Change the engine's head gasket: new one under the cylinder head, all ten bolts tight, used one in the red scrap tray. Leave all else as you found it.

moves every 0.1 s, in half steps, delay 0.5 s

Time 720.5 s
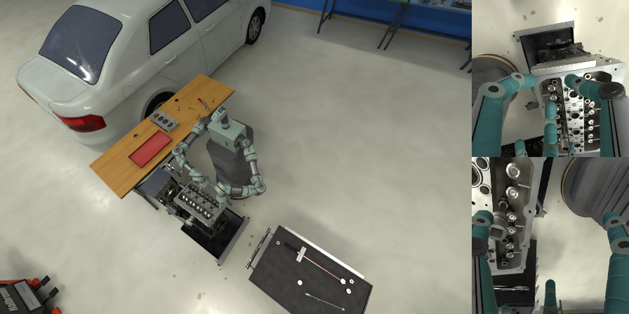C559 R409882405513599505576486563142t500410643i571541647m429541647e358826456 L438877366491598483476481405045t500530646i526485646m474485646e509843384

R434496527t500495498
R431496515t500490496
R448494503t500488495
Rt500495498
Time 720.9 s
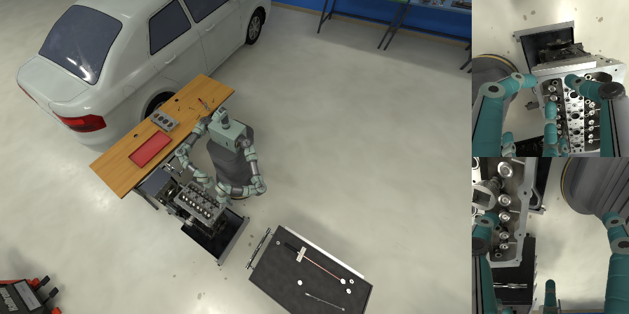C559 R413882406513599505575486564142t500420647i571541647m429541647e357827456 L439877366491598483476481405045t500530646i526485646m474485646e509843384

R496496502t500501500
hold
hold
hold
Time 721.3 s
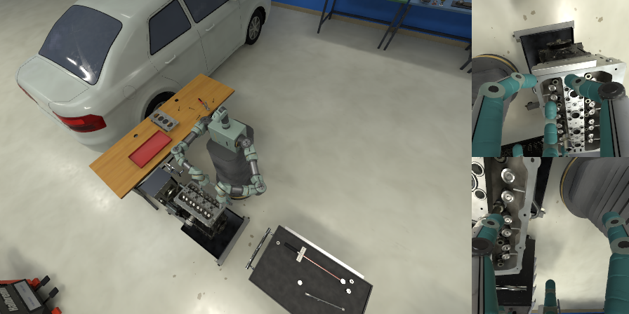C559 R402881410514599505575486564142t500419647i571541647m429541647e349827462 L438876367491598483476481405045t500530646i526485646m474485646e508843384

hold
R519500494
R543502483
R560502474
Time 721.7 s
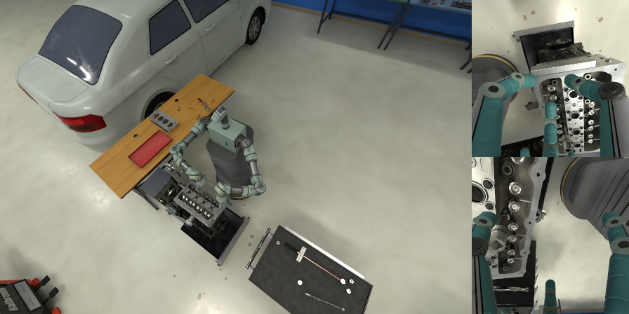C559 R401881409514599505575486564142t500417646i571541647m429541647e349827462 L438877366491598483476481405045t500530646i526485646m474485646e509843384

R559500472
R562498479
R559500492t500509504
R525500511t500512506
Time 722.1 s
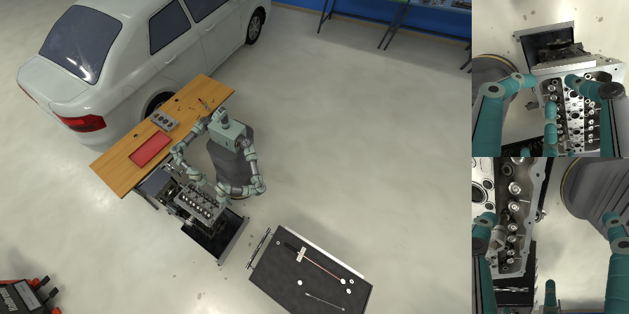C559 R402881409514599505575486564142t500418646i571541647m429541647e351827460 L438877366491598483476481405045t500530646i526485646m474485646e509843384

R479498526t500509504
R445496534t500501501
R437496535t500498499
R430496525t500491497
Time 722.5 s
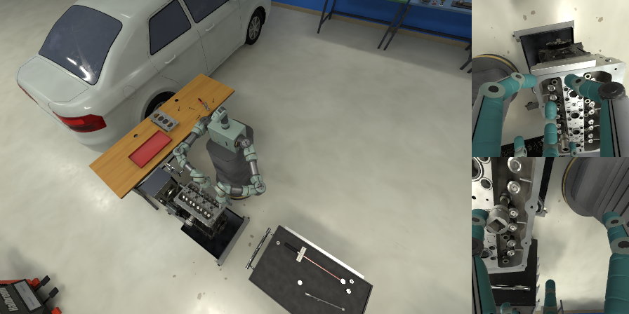C559 R411882404513599505576486564142t500410643i571541647m429541647e360826455 L438877366491598483476481405045t500530646i526485646m474485646e509843384

R431496511t500485494
R469496491t500481493
R522498480t500493497
R558498474t500501500
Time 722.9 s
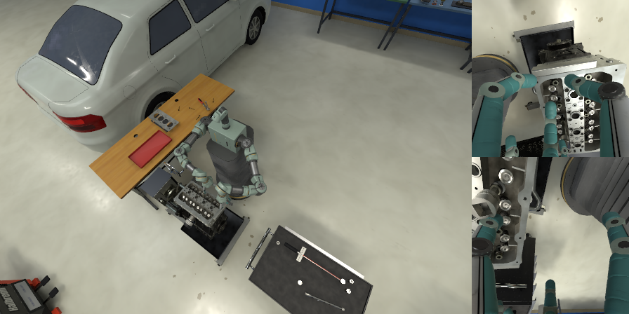C559 R412882407514599505575486565142t500426650i571541647m429541647e357827457 L439877366491598483476481405045t500530646i526485646m474485646e509843384

R564498473
R562496481t500506503
R560500496t500511505
R524498514t500514507
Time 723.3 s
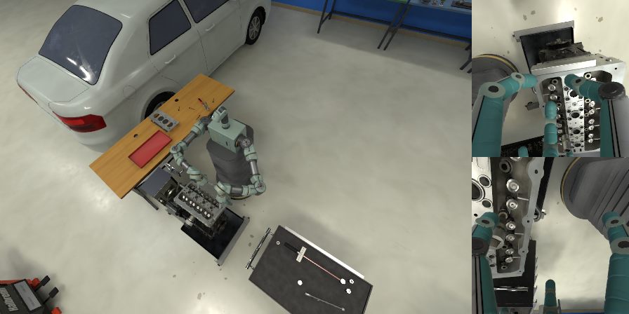C559 R401881409514599505575486564142t500417646i571541647m429541647e349827461 L438877367492598483476481405045t500530646i526485646m474485646e508843384

R477498527
R443496532t500501500
R437496535t500497499
R436496525t500493497
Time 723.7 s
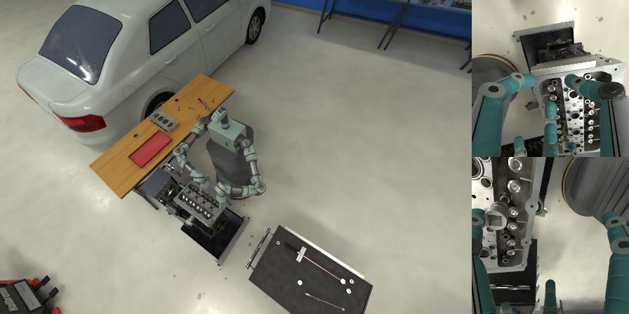C559 R412882403513599505576486564142t500410643i571541647m429541647e360826455 L438877366491598483476481405045t500530646i526485646m474485646e509843384

R437496511t500487496
R477496492
R524498483t500498499
R556496476t500502500
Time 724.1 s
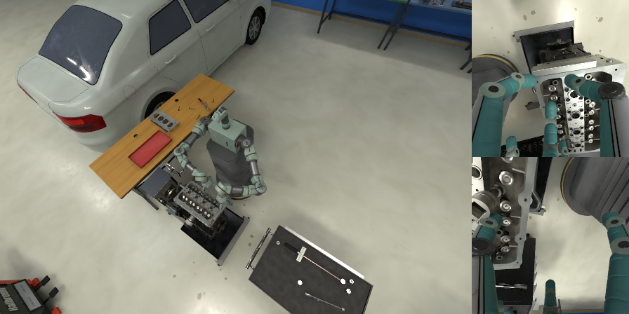C559 R411882407514599505575486565142t500425649i571541647m429541647e356826457 L439876367491598483476481405045t500530646i526485646m474485646e509843384

R562496473
R560498480
R559500492t500508503
R523500512t500510505
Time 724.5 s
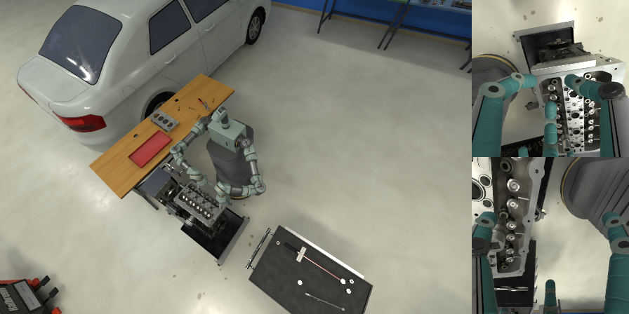C559 R402881409514599505575486564142t500416646i571541647m429541647e351827460 L438877366492598483476481405045t500530646i526485646m474485646e508843384

R476496525
R443494534t500500501
R437496535t500498499
R432496527t500493497
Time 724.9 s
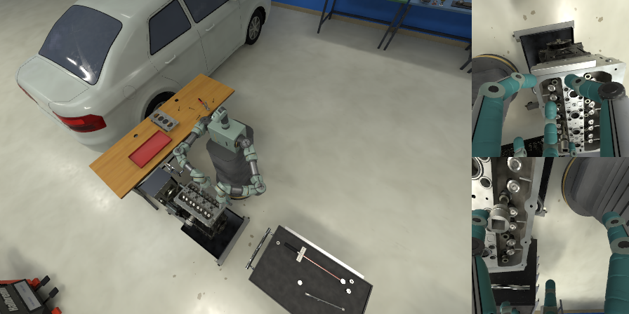C559 R410881404513599505576486564142t500410643i571541647m429541647e358826456 L438877366491598483476481405045t500530646i526485646m474485646e509843384

R435496511t500487495
R471496493t500484494
R522498482t500495498
R556498474t500501500
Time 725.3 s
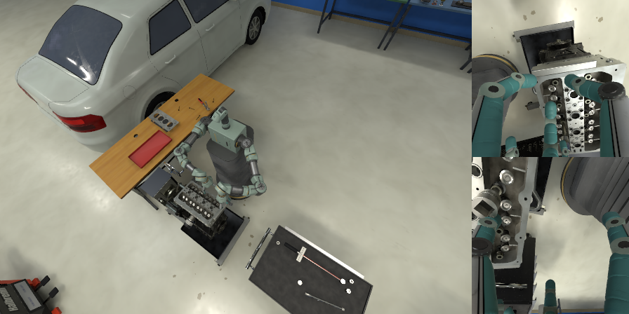C559 R412881406514599505575486565142t500424649i571541647m429541647e357826457 L439877366491598483476481405045t500530646i526485646m474485646e509843384

R562498473t500503501
R564498481t500505502
R562500496t500511505
R526500513t500514506
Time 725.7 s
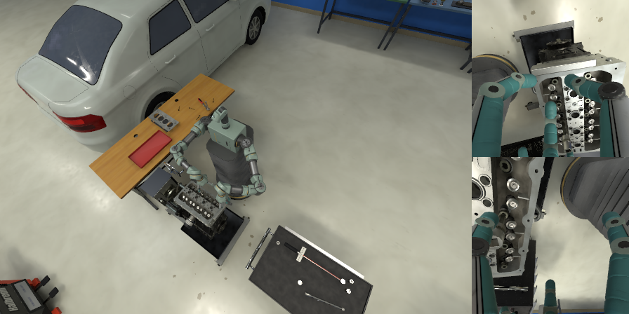C559 R401881409514599505575486564142t500417646i571541647m429541647e349826461 L438876367492598483476481405045t500530646i526485646m474485646e508843384

R477498527t500511504
R443496532t500501500
R437496535t500497499
R430496525t500489497
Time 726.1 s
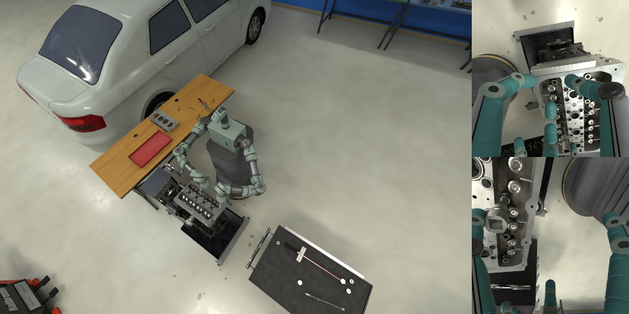C559 R410881404513599505576487564142t500408642i571541647m429541647e358826456 L438877366491598483476481405045t500530646i526485646m474485646e509843384

R431496511t500483495
R467496489t500480493
R522498480t500491496
R558498474t500501500
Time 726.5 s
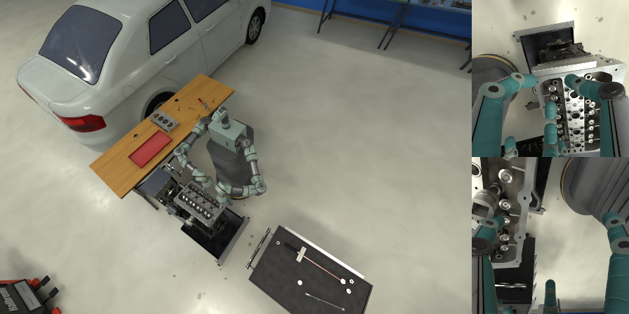C559 R412881407514599505575486565142t500428650i571541647m429541647e357826457 L439877367491598483476481405045t500530646i526485646m474485646e509843384

R564496473t500504502
R560496482t500506503
R556500496t500510505
R517500512t500510504
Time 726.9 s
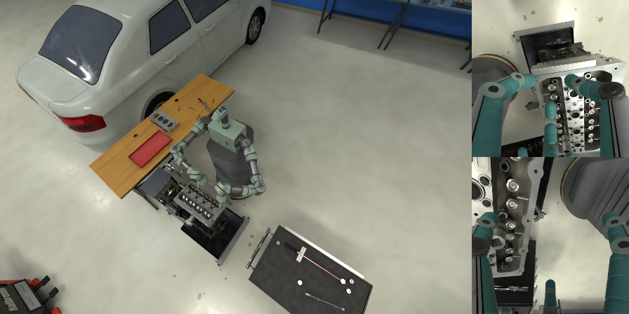C559 R401881410514599505575486564142t500416646i571541647m429541647e349826461 L438876367492598483476481405045t500530646i526485646m474485646e508843384

R474498523t500502501
R445496532t500499499
R439496535
R432496527t500495498
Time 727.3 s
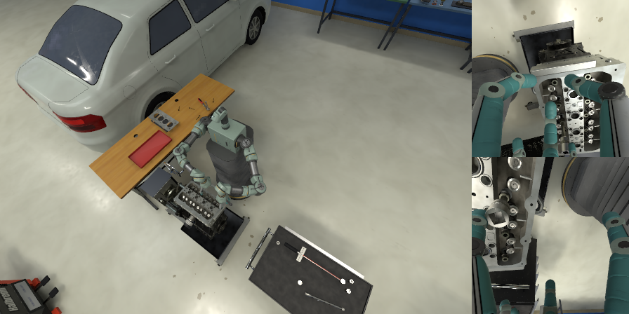C559 R412881404513599506575486564142t500414645i571541647m429541647e360826455 L439877366491598483476481405045t500530646i526485646m474485646e509843384

R429494515t500488496
R448496503t500485495
Rt500496498
R498498502t500501500
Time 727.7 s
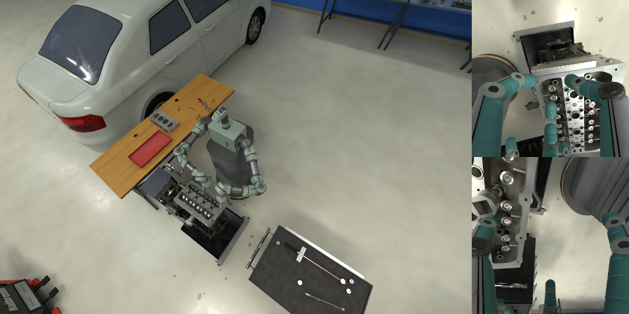C559 R412881407514599505575486565142t500423649i571541647m429541647e357826457 L439877366491598483476481405045t500530646i526485646m474485646e508843384

Rt500503501
hold
R498496504
hold
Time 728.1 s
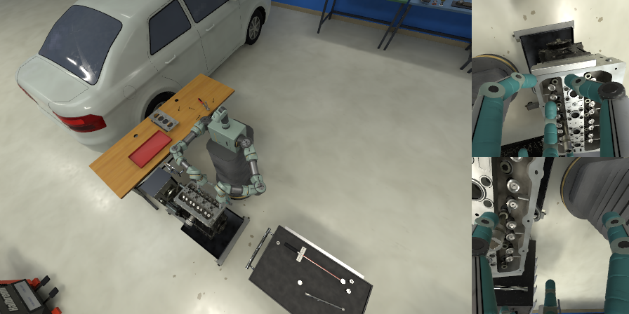C559 R401881410514599505575486564142t500417646i571541647m429541647e349826462 L438876367492598483476481405045t500530646i526485646m474485646e508843384

R510498497
R535500488
R554500478
R561500471
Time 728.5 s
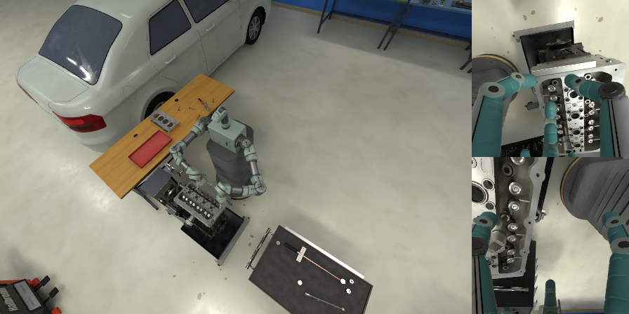C559 R401881410514599505575486564142t500418646i571541647m429541647e349826462 L439877366491598483476481405045t500530646i526485646m474485646e509843384

R558500476
R565500485
R545500503t500511505
R502498520t500512505
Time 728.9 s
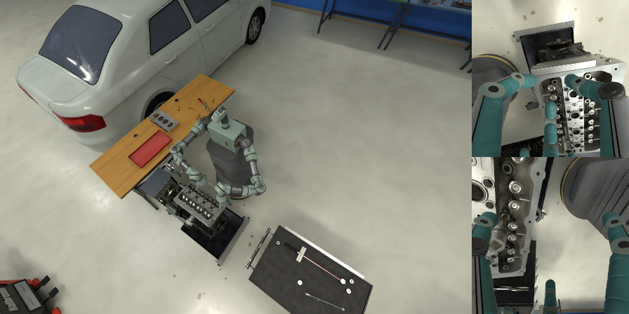C559 R402881409514599505575486564142t500418646i571541647m429541647e350826461 L438877366492598483476481405045t500530646i526485646m474485646e509843384

R457496531t500504502
R439496535t500499500
R433498531t500495498
R428496520t500487496
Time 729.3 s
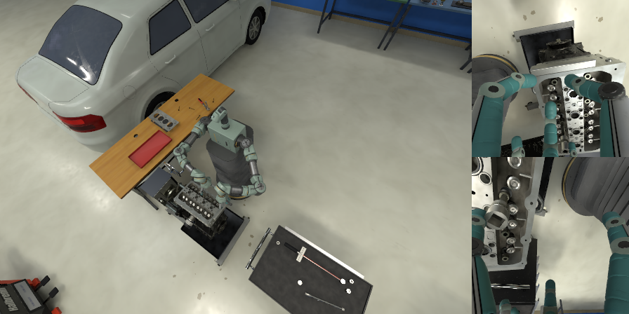C559 R413881404513599506576486564142t500413645i571541647m429541647e361826454 L438877366491598483476482405045t500530646i526485646m474485646e509843384

R442496500t500482494
R484496482t500483493
R528498475t500498499
R549496473t500503501
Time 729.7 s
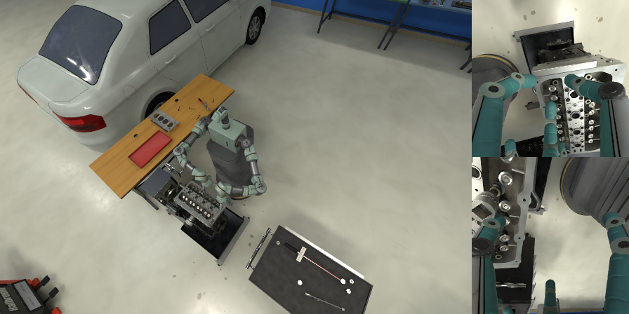C559 R411881408514599505574486565141t500429650i571541647m429541647e355826457 L439877367491598483476481405045t500530646i526485646m474485646e509843384

R552496474
R550496475t500504502
R553500488t500507503
R553504511t500508503
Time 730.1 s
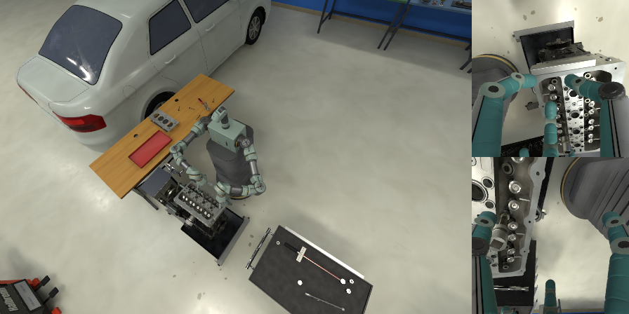C559 R401881409514599505575486564142t500415645i571541647m429541647e350826461 L437877366492598483476481405045t500530646i526485646m474485646e508843384

R535504529t500503501
R500502536t500499500
R465498534
R449496531e452512525
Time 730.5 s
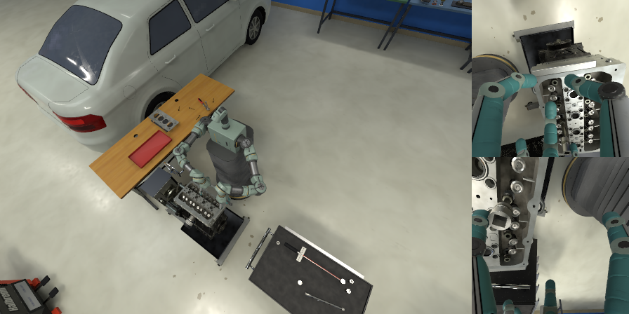C559 R409880403513599505576486564142t500413644i571541647m429541647e358825456 L438877366491598483476481405045t500530646i526485646m474485646e509843384

R449496531
R447498532
R444496520t500496498
R443492498t500497498
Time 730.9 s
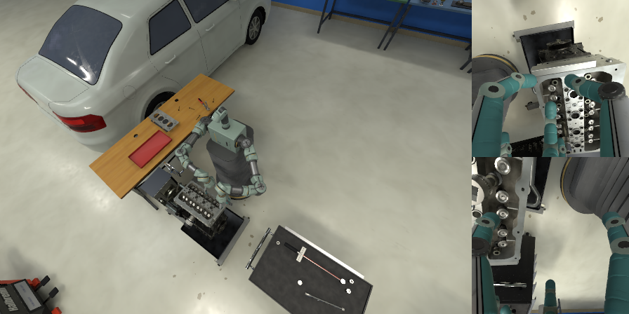C559 R415881406513599505575486564142t500418647i571541647m429541647e358826456 L439877366491598483476481405045t500530646i526485646m474485646e508843384

R466490479
R501492472
R535496472
R550498475t500501501
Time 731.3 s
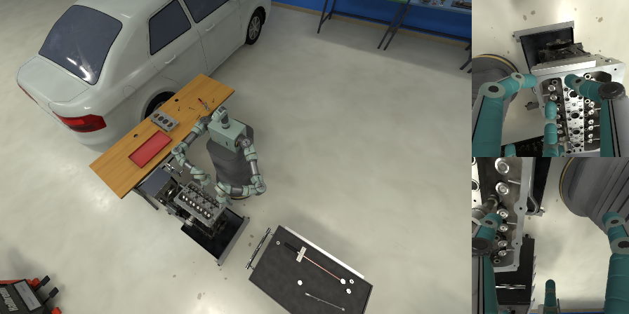C559 R407881411514599505575486564142t500419647i571541647m429541647e350827461 L438877366491598483476481405045t500530646i526485646m474485646e509843385

R550498475
R552498474
R555500486t500506503
R557504510t500507503
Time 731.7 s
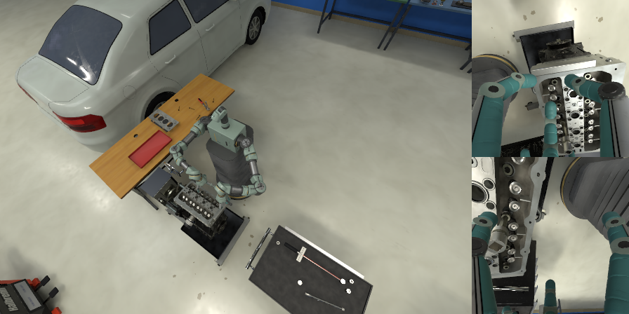C559 R402880408514599506575486564142t500417646i571541647m429541647e352826460 L438877366491598483476481405045t500530646i526485646m474485646e509843385

R537506530
R500502536t500501500
R465498534t500499499
R449496531
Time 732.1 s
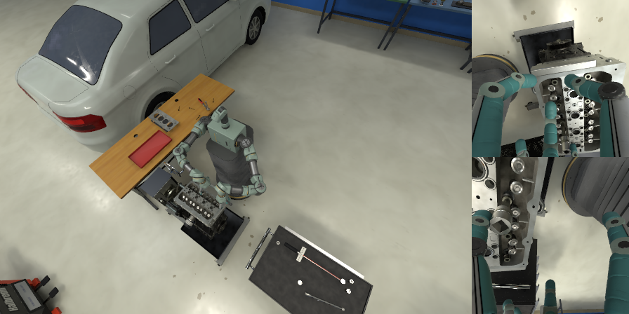C559 R409880403513599505576486564142t500413645i571541647m429541647e358826456 L438877366491598483476481405045t500530646i526485646m474485646e509843385

R449496531
R445498532t500495498
R440496518t500491497
R439492494t500491497
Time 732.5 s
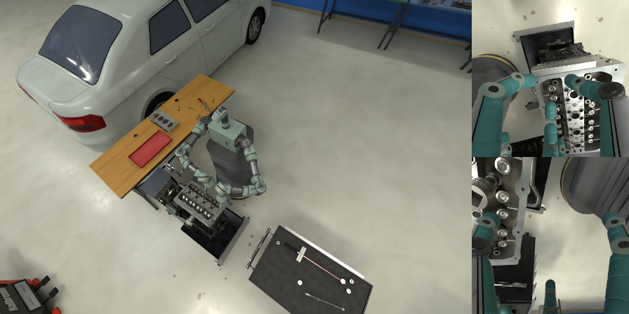C559 R416881406513599505575486564142t500420647i571541647m429541647e360826455 L439877366491598483476481405045t500530646i526485646m474485646e509843385

R463490478t500498500
R501492472
R536496474t500502501
R550498475
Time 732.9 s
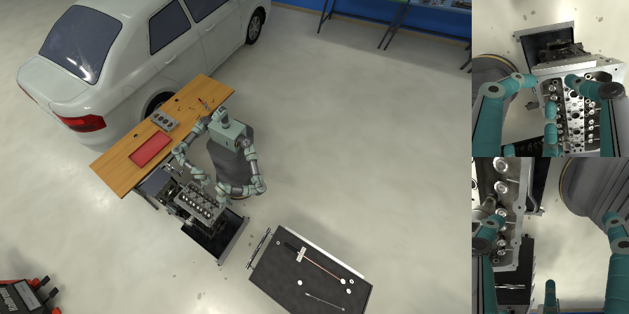C559 R409881411514599505575486565142t500424649i571541647m429541647e352826459 L439876367491598483476481405045t500530646i526485646m474485646e509843385

R550498475t500501500
R547496473
R549498487
R553504509
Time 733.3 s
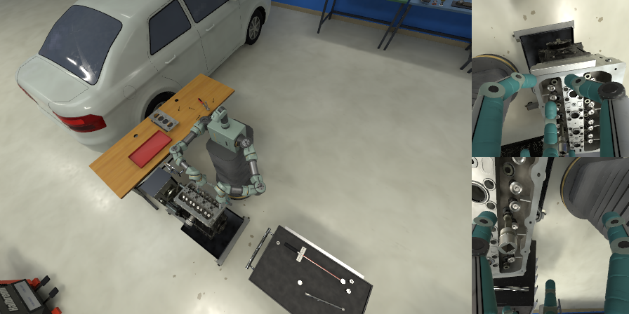C559 R401880409514599505575486564142t500417646i571541647m429541647e350826461 L438877366492598483476481405045t500530646i526485646m474485646e509843385

R535506529
R500502536
R465496534
R451496531
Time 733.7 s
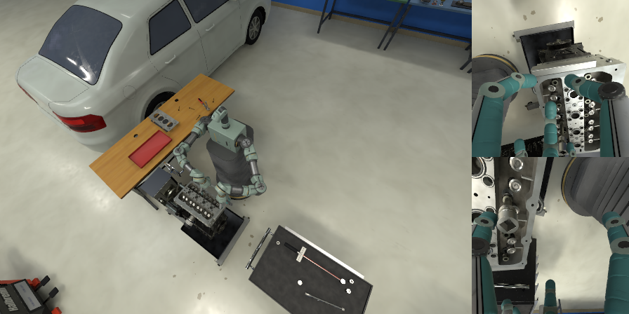C559 R410880403514599506575486564142t500417647i571541647m429541647e358826456 L439877366491598483476481405045t500530646i526485646m474485646e509843385

R449496531
R445498534
R438496525t500494498
R437492496t500492497
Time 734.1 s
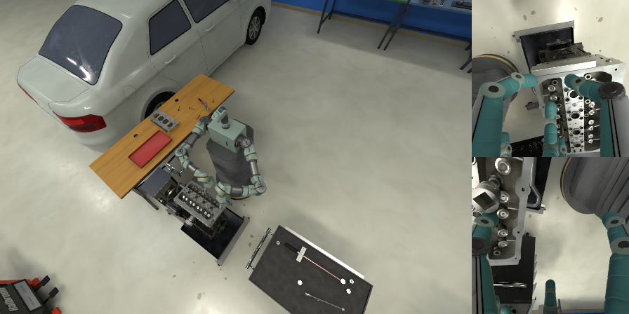C559 R416881406513599505575486564142t500418647i571541647m429541647e360826455 L439877366491598483476481405045t500530646i526485646m474485646e509843385

R452490481t500497499
R474492483t500501500
Rt500501500 L504498502
hold
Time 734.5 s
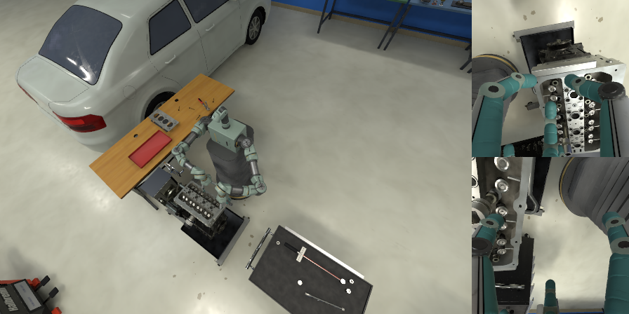C559 R407881411514599505575486565142t500422648i571541647m429541647e350826461 L439877366491598483476481405045t500530646i526485646m474485646e509843385

hold
hold
R497468510
R490442521
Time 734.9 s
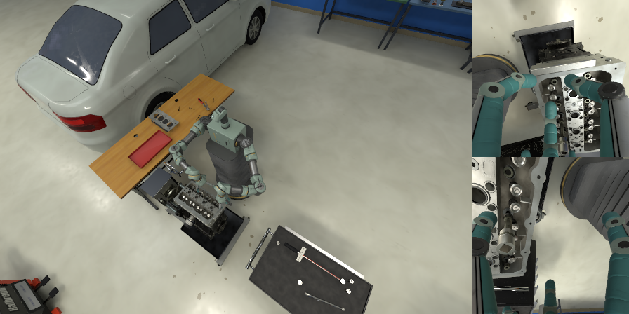C559 R399880409514599506575486564142t500418646i571541647m429541647e349826462 L438877366491598483476481405045t500530646i526485646m474485646e509843385

R464440538
R433466553 L495496509498502500500
R408490564 L465494528498512498500
R398498567 L431492549498524496500
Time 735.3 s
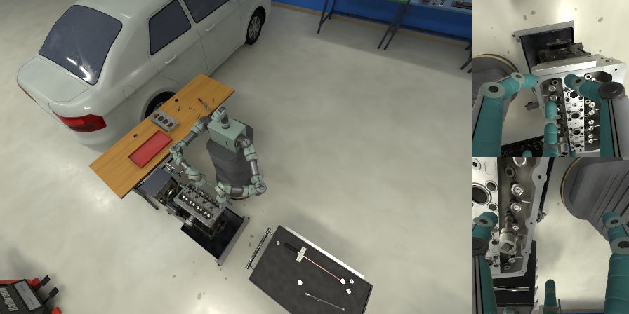C559 R400880409514599505575486564142t500418646i571541647m429541647e348826462 L438877366491598483476481405045t500530646i526485646m474485646e509843385

R396500567 L404490566500532496500e404498488
R398502567 L399492571499534494500e397504493
R400500567 L399492571498534496500e391504497
R402498567 L401492571498534496500
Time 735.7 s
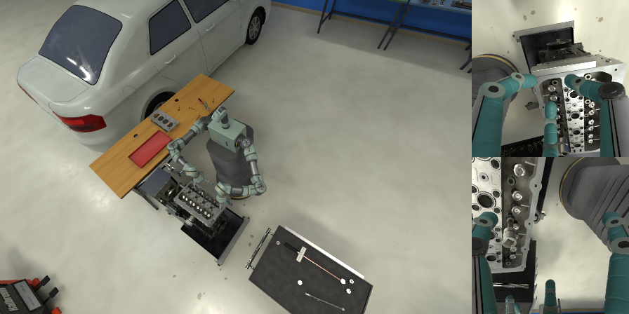C559 R395872414514599505575486564142t500418646i571541647m429541647e343820467 L439877366491598483476481405045t500530646i526485646m474485646e509843385

R402500567 L401492571498534496500
R408500562 L401492571499534494500
R434498545 L401490571499534494500
L407492568500532496500
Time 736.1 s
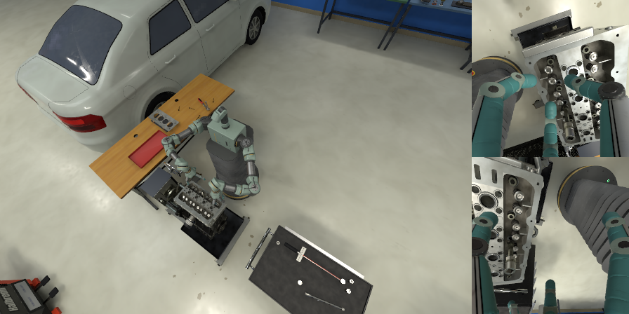C559 R375873427514599505575486564142t500418646i571541647m429541647e327821484 L423876377491598484458482411045t500530646i526485646m474485646e491842383

L437494547498522498500
L470496523
hold
hold
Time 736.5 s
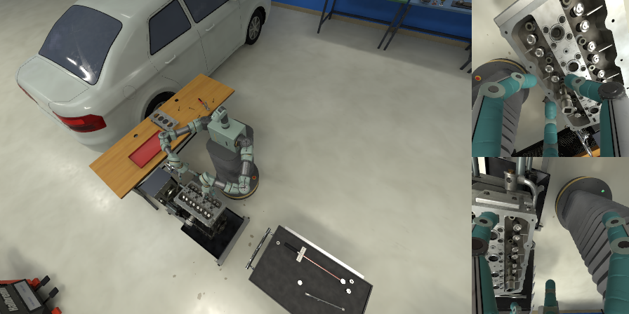C559 R358873437514599505575486564142t500418646i571541647m429541647e319823499 L405875389491598485440482422045t500530646i526485646m474485646e473840384

hold
hold
R500498502
R502498500 L504498500
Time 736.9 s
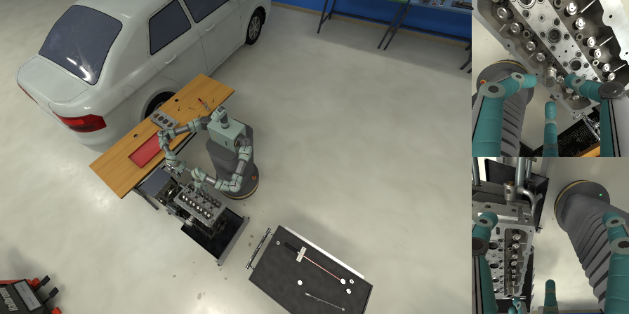C559 R355873439514599505575486564142t500418646i571541647m429541647e319823500 L394874397491598485431483430045t500530646i526485646m474485646e464839387

R504498500 L506498499
L506498499
hold
hold
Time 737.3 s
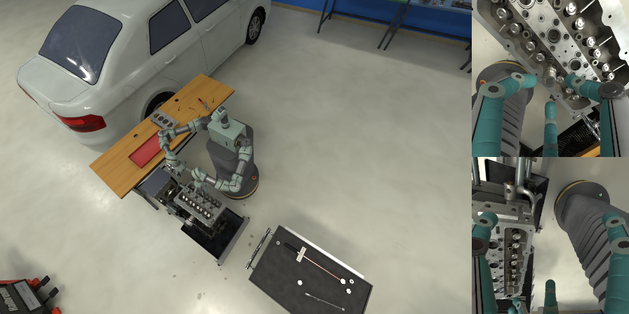C559 R356873439514599505575486564142t500418646i571541647m429541647e319823500 L395874396491598485431483430045t500530646i526485646m474485646e464839387

L502510502
L502524502
L502534502
L502536502
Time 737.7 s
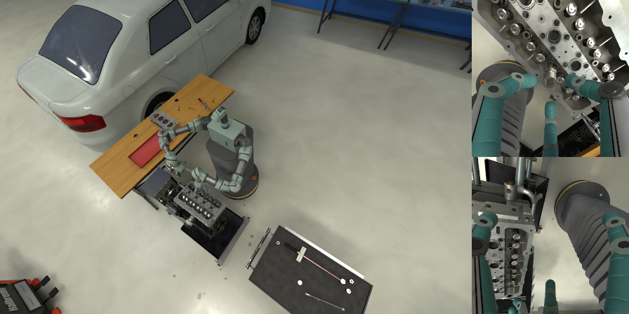C559 R356873439514599505575486564142t500418646i571541647m429541647e319823499 L395874396491598485431482430045t500530646i526485646m474485646e464839387

L502534502
L502534504
L502522504500502500500
hold
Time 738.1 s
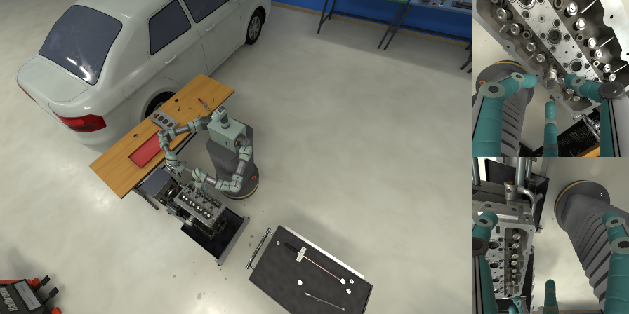C559 R356873439514599505575486564142t500418646i571541647m429541647e319823499 L395876396491598485431482430045t500530646i526485646m474485646e464841387

hold
L502498502
hold
Lt500496500i497501500m503501500
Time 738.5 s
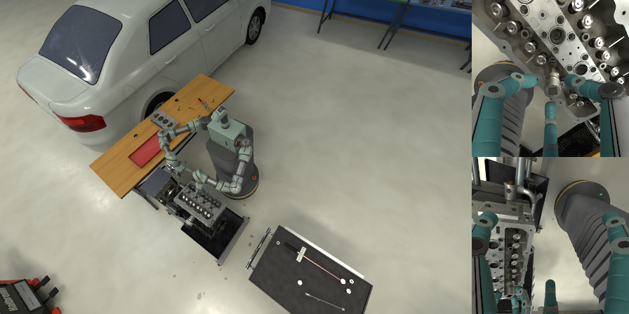C559 R356873439514599505575486564142t500418646i571541647m429541647e319823499 L395883396491598485431483430045t500530646i526485646m474485646e465847387

Lt500495500i496502500m504502500
Lt500495500
Lt500495500i496502500m503502500
Lt500495500i496502500m503502500
Lt500501500i496502500m503502500
Lt500501499i496502500m503502500
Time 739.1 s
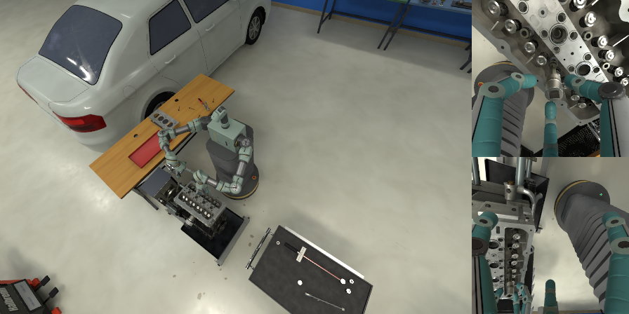C559 R356873439514599505575486564142t500418646i571541647m429541647e319823499 L395884396491598485430483430043t500530646i526485646m474485646e465848387

Li496502500m503502500
Li496502500m504502500
Lt500501500i496502500
Li496503500m504502500
